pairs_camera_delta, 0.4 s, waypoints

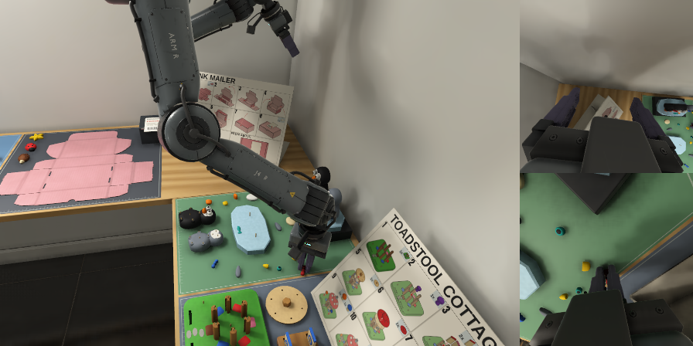R 120 245 896, -4 81 59, 93 25 -27, 9. L 108 -436 1172, 52 64 57, 15 59 -79, 94. Base. Camera 1514, 5 -81 -59

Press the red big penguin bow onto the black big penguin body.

R: position x=+10 y=-13 z=+8 rotation rx=+0.0 ry=+0.4 rz=+0.4 grip=-9 | L: position x=+0 y=+0 z=+0 | base forward=+0 left=+0 turn_left=+0.0
